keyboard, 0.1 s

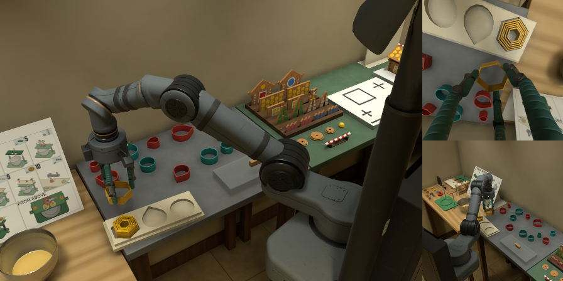R -294 869 908, 0 100 -1, -6 -1 -100, 69. Base. Camera 944, -1 61 80, 100 2 0

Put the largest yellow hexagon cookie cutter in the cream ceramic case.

> d6 r3 s21 x3
